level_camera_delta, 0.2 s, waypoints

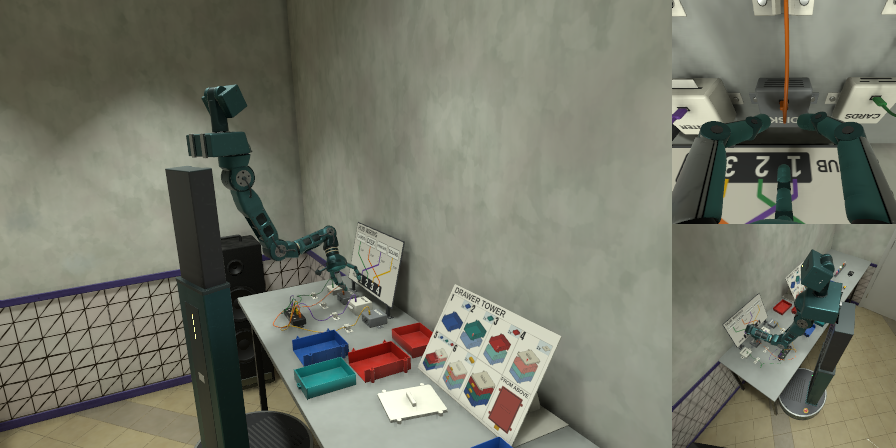R -5 746 1965, 32 94 13, 11 -17 98, 65, tips 0 -27 152, 23 14 152, -59 34 153. Base. Camera 825, -1 23 97, 100 6 0

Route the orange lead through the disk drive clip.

R490487495504500500499t500500500i499500500m500500500 B500500500
